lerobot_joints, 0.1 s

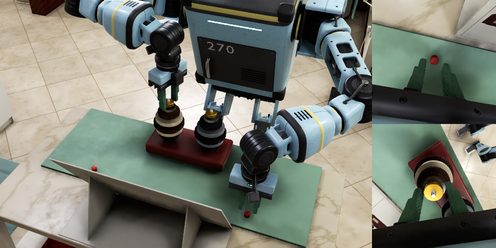R joints 133 33 -101 116 -74 84 10, 405 -114 1048, 0 -1 -100, -94 33 0, 41. L joints 107 30 -94 77 -93 82 -133, 584 187 908, 1 -1 -100, 0 -100 1, 28. Torso joints 447. Camera 1331 299 1819, -71 -28 -65, -36 93 0
{"right_j1.pos": 132.6, "right_j2.pos": 33.2, "right_j3.pos": -100.5, "right_j4.pos": 116.5, "right_j5.pos": -74.0, "right_j6.pos": 84.0, "right_j7.pos": 9.9, "right_grip.pos": 37, "left_j1.pos": 106.9, "left_j2.pos": 30.1, "left_j3.pos": -93.8, "left_j4.pos": 76.8, "left_j5.pos": -92.7, "left_j6.pos": 81.8, "left_j7.pos": -133.0, "left_grip.pos": 26, "t1.pos": 446.9}

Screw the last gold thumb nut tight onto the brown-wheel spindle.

{"right_j1.pos": 130.5, "right_j2.pos": 33.8, "right_j3.pos": -98.3, "right_j4.pos": 116.7, "right_j5.pos": -75.0, "right_j6.pos": 85.3, "right_j7.pos": -15.3, "right_grip.pos": 37, "left_j1.pos": 106.8, "left_j2.pos": 30.1, "left_j3.pos": -93.8, "left_j4.pos": 76.8, "left_j5.pos": -92.7, "left_j6.pos": 81.8, "left_j7.pos": -133.0, "left_grip.pos": 26, "t1.pos": 447.5}
